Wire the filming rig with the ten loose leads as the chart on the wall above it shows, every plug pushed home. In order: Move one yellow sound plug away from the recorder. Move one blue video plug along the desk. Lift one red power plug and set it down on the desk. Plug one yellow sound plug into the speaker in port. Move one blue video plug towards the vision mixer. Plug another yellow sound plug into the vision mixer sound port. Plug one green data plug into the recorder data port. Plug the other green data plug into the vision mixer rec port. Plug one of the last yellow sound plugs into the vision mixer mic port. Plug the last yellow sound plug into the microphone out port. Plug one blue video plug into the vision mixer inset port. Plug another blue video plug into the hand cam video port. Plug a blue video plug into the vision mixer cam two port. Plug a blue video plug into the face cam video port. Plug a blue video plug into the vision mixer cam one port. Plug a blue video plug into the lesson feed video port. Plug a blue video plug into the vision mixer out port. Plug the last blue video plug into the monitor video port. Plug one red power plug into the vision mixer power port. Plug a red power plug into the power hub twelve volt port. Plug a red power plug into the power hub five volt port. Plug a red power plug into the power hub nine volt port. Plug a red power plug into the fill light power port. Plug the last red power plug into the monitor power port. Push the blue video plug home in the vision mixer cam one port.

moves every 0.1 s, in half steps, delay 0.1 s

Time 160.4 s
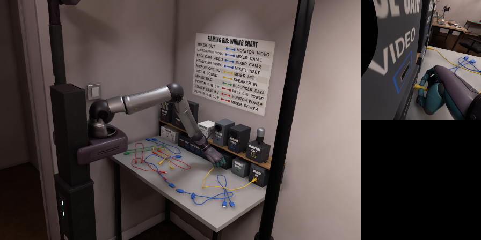C520 R567710638537588529562500421000t516537606i519556609m507545563r490543556l479538555e494595604

Rt500495499i499506499
Rt500494500i499506498m500499505r500498504l500500502
Rt501497500m500498507r500499504
Rt501500501i500501500m500499508r500498506l500501504
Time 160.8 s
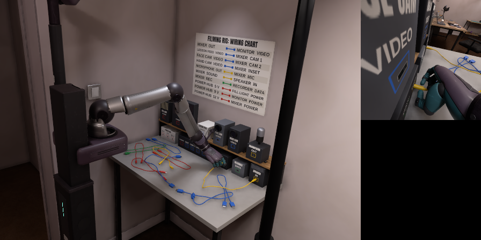C520 R567710638537588529561500421007t516531606i518562608m507544565r490542558l479538555e494595604

Ri500499500m500500506r500500504
Rm500500505l500501503
Rm500500502r500500502
Rm500500502r500500502
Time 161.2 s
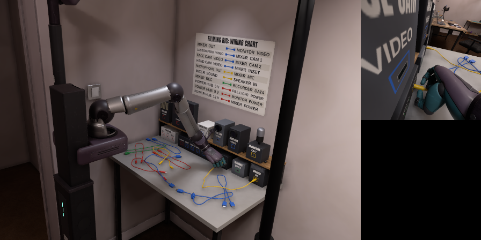C520 R567710638537588529561500421006t517532607i518562608m507543573r490542563l478539559e494595604

hold
Rr500499501
Rr500499501
Rt500498500i500502500
R497494497
R491488494
R481478483t500499500
R465466473500496500500
